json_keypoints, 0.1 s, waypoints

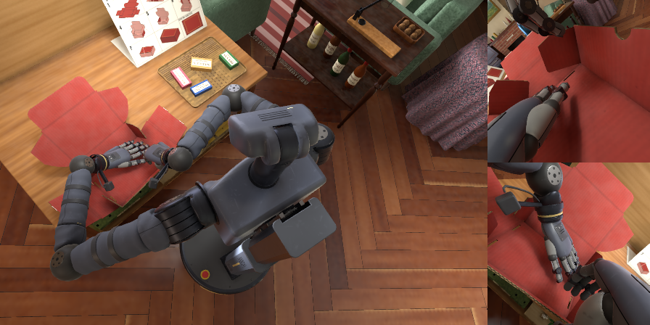R 329 190 884, 0 -1 -100, 93 38 0, 45, tips 14 17 124, 21 77 125, 4 77 125, -13 77 121, -27 80 109. L 429 280 761, 3 -9 -100, -22 97 -9, 29, tips 55 -104 74, 27 -143 97, 5 -153 102, -18 -145 97, -40 -123 85. Base. Camera -81 271 1917, 24 -32 -91, -52 -84 16
{"right": {"points": [329.2, 190.5, 1004.0, 299.1, 177.6, 884.1, 358.9, 201.8, 883.9], "thumb": [14.5, 17.2, 124.5], "index": [21.0, 76.9, 125.2], "middle": [4.4, 76.6, 125.0], "ring": [-12.6, 77.3, 121.3], "little": [-27.3, 79.8, 109.5]}, "left": {"points": [425.6, 291.1, 880.3, 423.6, 304.4, 758.5, 434.4, 256.4, 763.1], "thumb": [55.5, -103.9, 74.4], "index": [26.9, -143.4, 96.5], "middle": [4.6, -153.3, 102.0], "ring": [-17.8, -145.2, 97.1], "little": [-39.9, -123.2, 85.1]}, "base": [0.0, 0.0, 0.000]}

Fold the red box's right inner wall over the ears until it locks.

{"right": {"points": [329.5, 190.9, 1003.4, 299.5, 178.0, 883.6, 359.2, 202.1, 883.3], "thumb": [14.6, 16.9, 124.5], "index": [20.9, 76.9, 125.2], "middle": [4.4, 76.8, 124.8], "ring": [-12.6, 77.9, 121.3], "little": [-27.2, 80.2, 109.5]}, "left": {"points": [425.7, 288.8, 875.7, 422.4, 303.6, 754.5, 432.1, 259.2, 757.3], "thumb": [57.3, -103.1, 74.5], "index": [26.5, -143.5, 96.6], "middle": [5.5, -145.6, 109.9], "ring": [-17.3, -144.2, 97.6]}}
